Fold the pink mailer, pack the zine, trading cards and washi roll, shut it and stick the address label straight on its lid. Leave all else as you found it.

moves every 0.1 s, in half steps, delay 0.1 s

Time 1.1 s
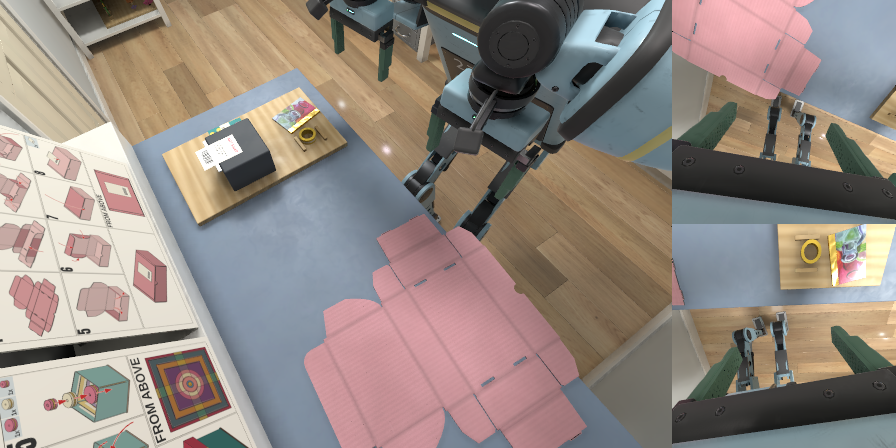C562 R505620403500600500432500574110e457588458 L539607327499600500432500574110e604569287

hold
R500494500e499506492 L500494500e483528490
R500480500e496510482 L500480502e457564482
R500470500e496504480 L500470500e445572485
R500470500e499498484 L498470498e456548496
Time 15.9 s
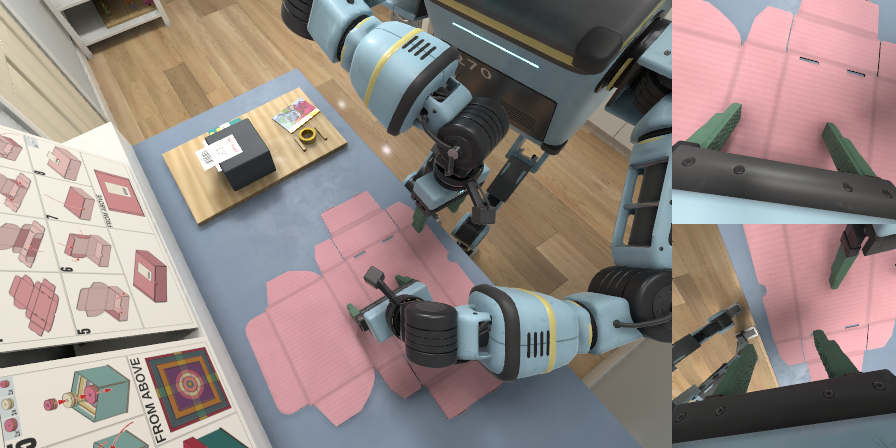C562 R535648328495600498413495451070e488577386 L506669300472582550587501549100e599631282

R498558500 L483514514
R498560500 L493518509
R500556500 L503524506
R500534498 L505524507
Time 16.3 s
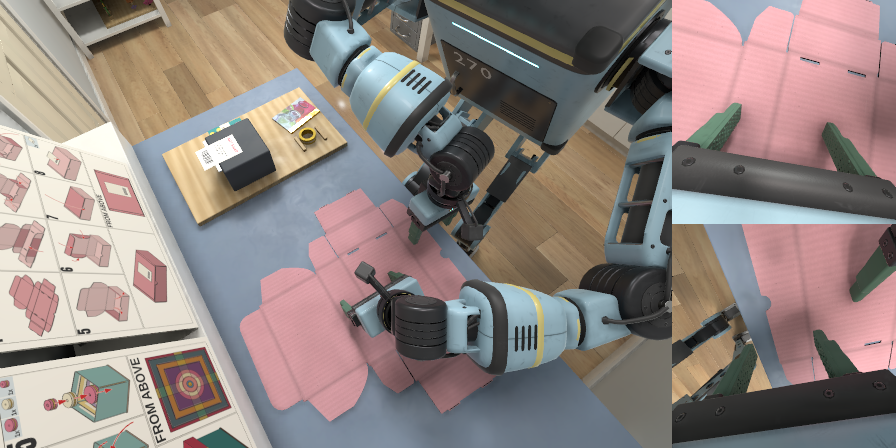C562 R535661328495600498413495451070e488584384 L503670302471582549587501550100e596631283

hold
hold
hold
R488518501500502500500e496500504
R482534500
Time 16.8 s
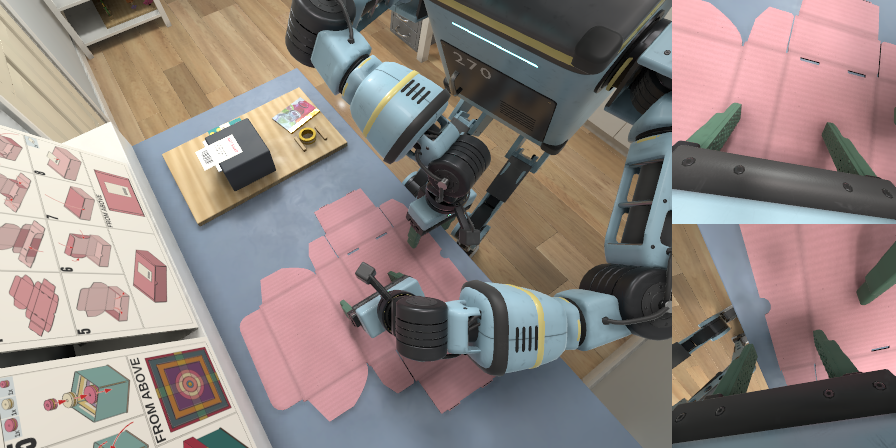C562 R535664328495600498413495451070e488587383 L503670302471582550587501550100e596632283

R486532499500502500500
R494524499
R496518500
R498514500
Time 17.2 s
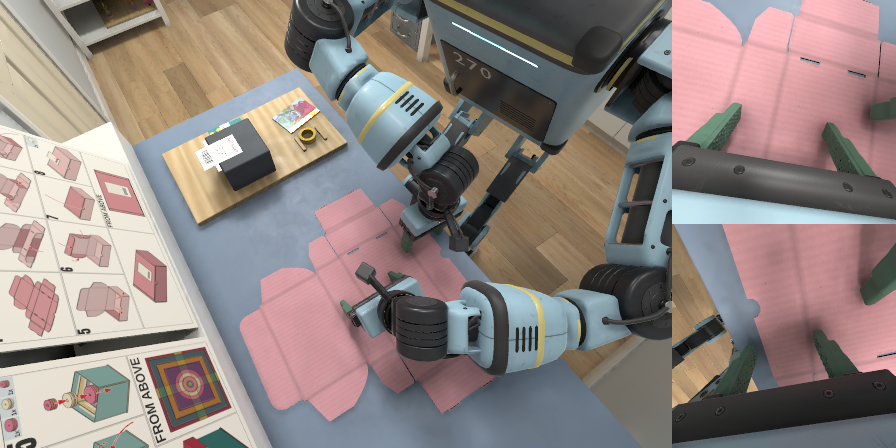C562 R532670328495600498413495452070e487589383 L503670302471582550587501550100e596632283

R500508500
hold
hold
R494502495 L505528507
R491500493 L506530505
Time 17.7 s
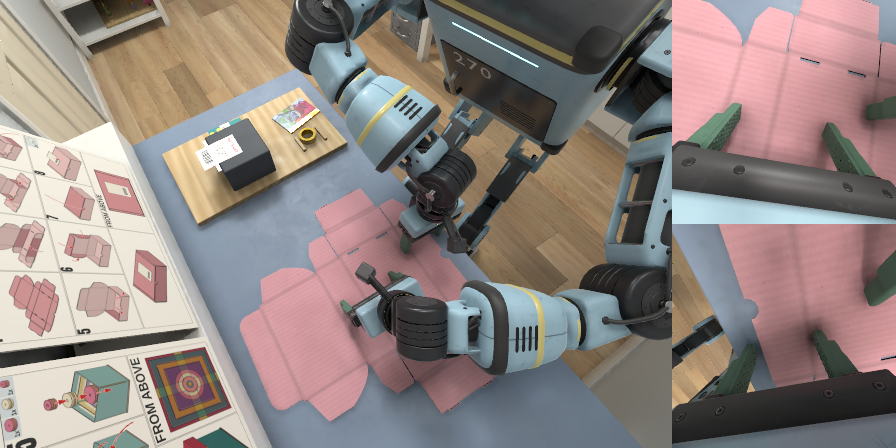C562 R532671328495600498413495452070e487590383 L503670302471582550587501550100e596632283

R487500491 L508532505
R489500493
R491500493 L508532505498502498500
R491500493
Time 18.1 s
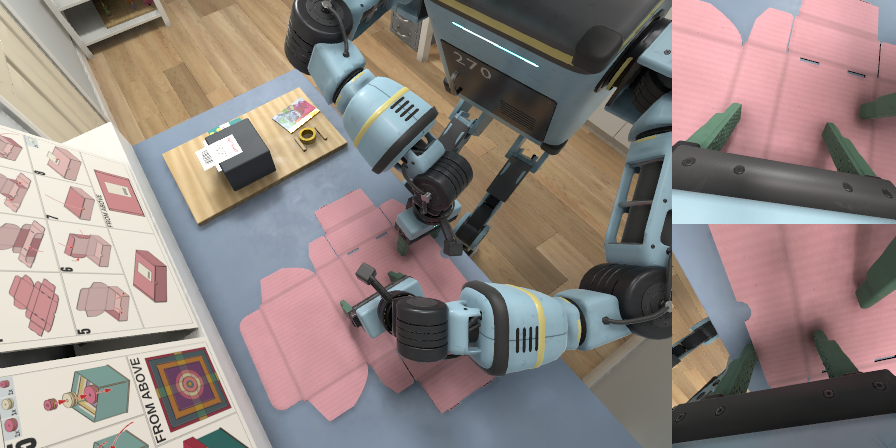C562 R530671327496600498413495452071e487591384 L503670302471581550587501550100e596632283

hold
hold
R489498493
R487494491
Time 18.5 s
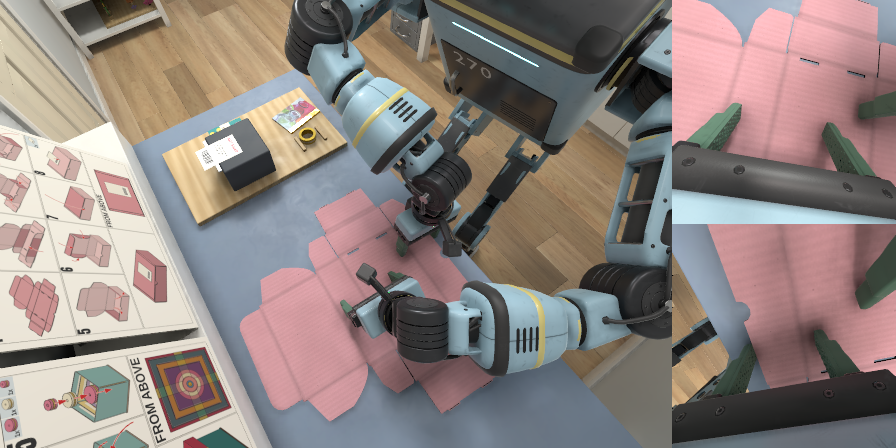C562 R530671327496600498413496452072e487591384 L503670302470581551587501550100e596632283

R485490491
R485488491
R485486491
R483482490
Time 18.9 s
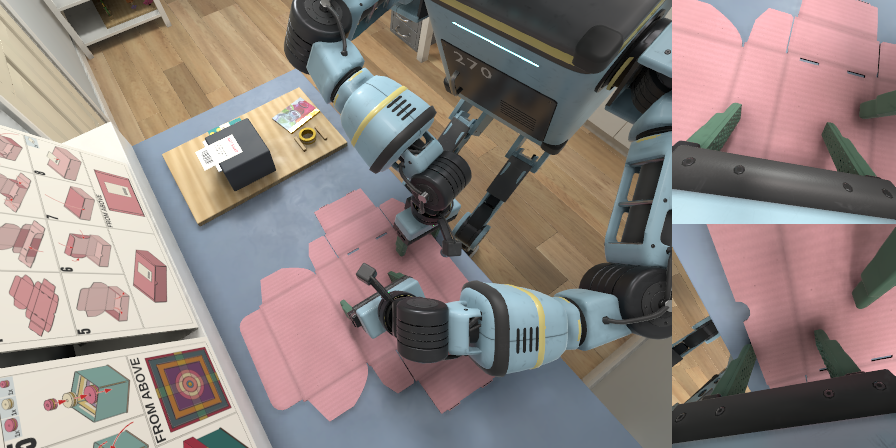C562 R530670327497600499413496451073e486591384 L503670302470581551587501550100e596632283

R481482488
R479482488
R477482488
R479484488
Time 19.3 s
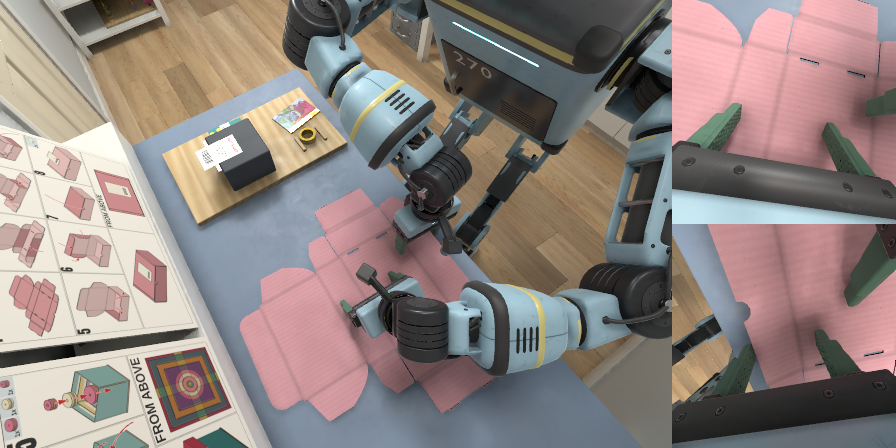C562 R529667326497600499413497451073e486589385 L503670302470581551587501550100e596632283

R494498497e502488500 L506532505
R510512505e506492497
R515522507e507504495 L504532502
R512524505e507506495
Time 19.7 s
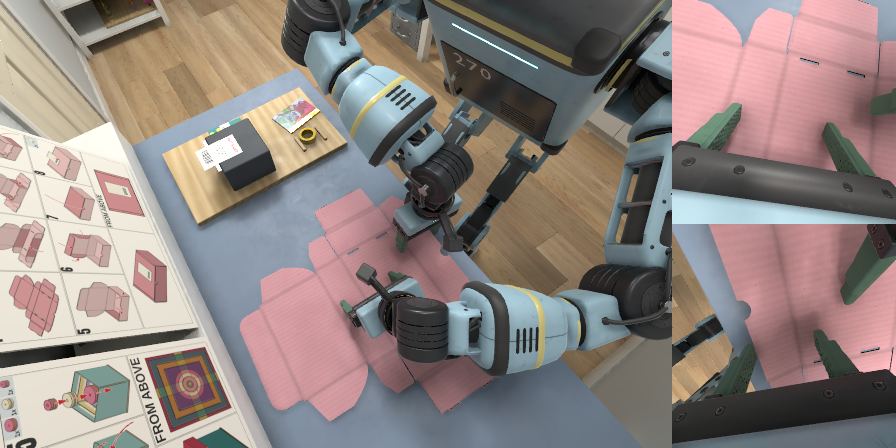C562 R529665326496600498412496452070e486588385 L503670302470581551587501550100e596632283

R502524500
R493514493
R487502493
R483486490
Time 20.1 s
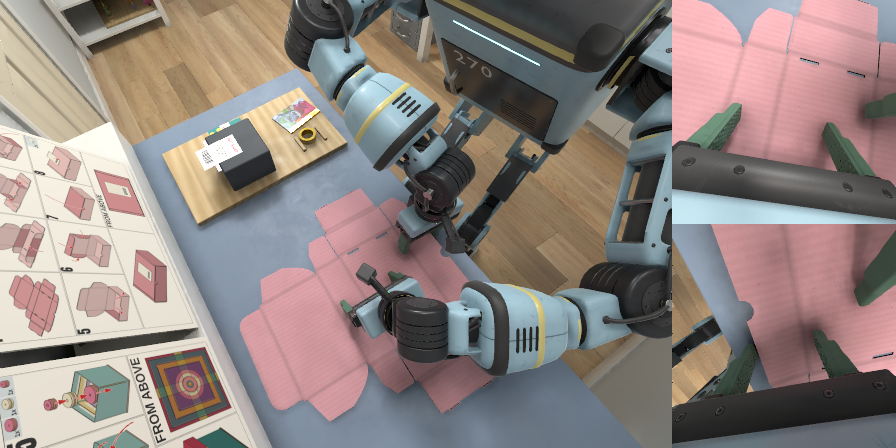C562 R530670327495600498413495452070e487590384 L503670302470581551587501550100e596632284

R481478488
R479474488
R473474483
R467474483498502502500
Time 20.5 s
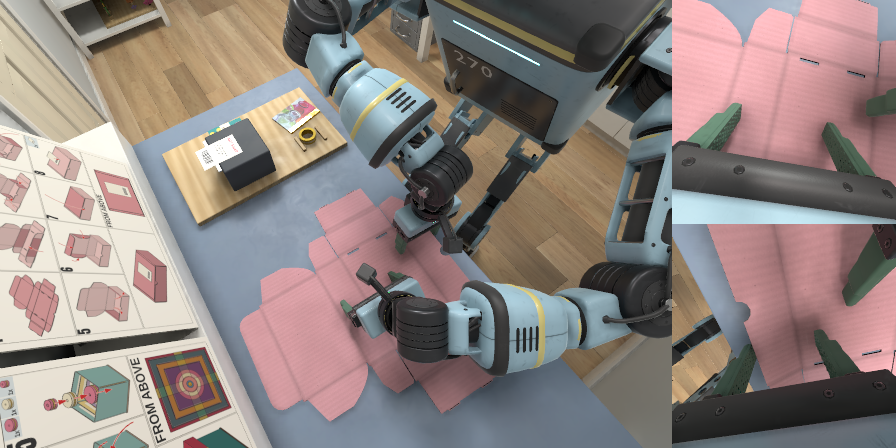C562 R529666326496600498413496451072e486588385 L503670302470581551587501550100e596632284

R459478482492502499500
R455484486486500497487 L502532502
R451498489482500496500
R449510489480500494478
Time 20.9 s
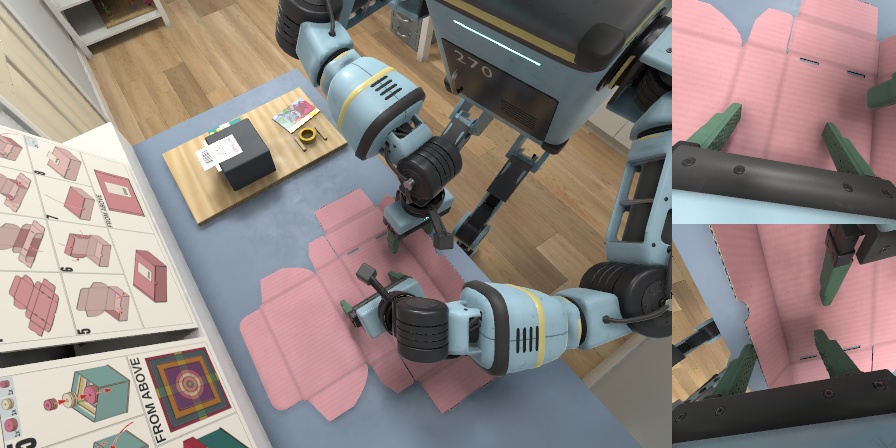C562 R524660324500600494412497452065e482587388 L503670302470581551587501550100e596632284

R455520488481500490500e462512537
R461528484481500492484 L500528502
R469530485486500495500 L495506506
R475526490492500497500 L489482509497496494500e490482497
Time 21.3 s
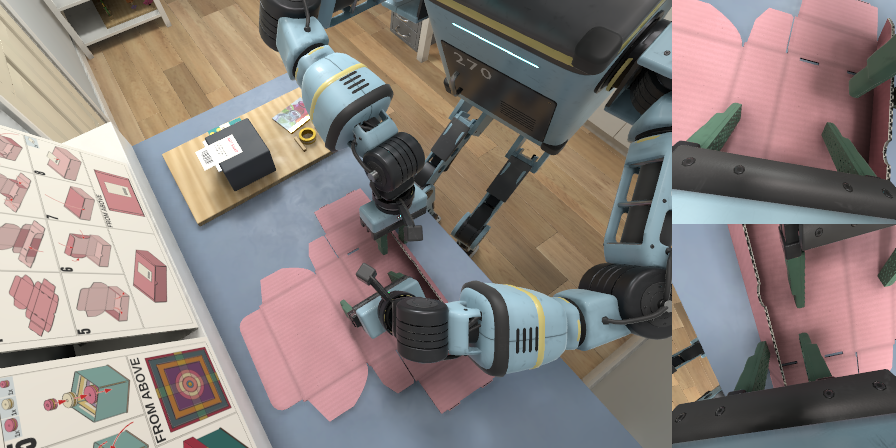C562 R517662322506598481412496453037e474589396 L503670302470581551587501550100e596632283

R484524495 L488460503497474486500e493468491
R492528499 L494450483494450477470
R494530499 L504470458494440473500
R494532499 L512492441495438471500
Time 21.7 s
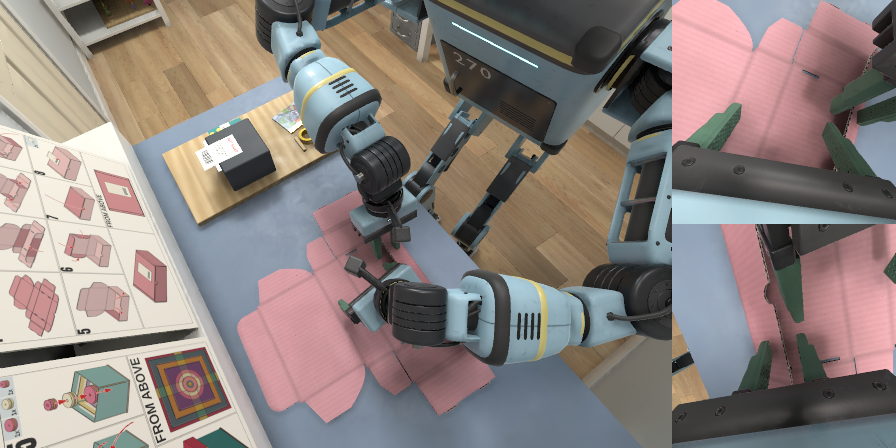C562 R513664320508597476412496453031e472591398 L501664302470584545579495561100e595627282

L516502431495436471500
L516504431495436471500
L518506431495438471500
L520506432493438471500
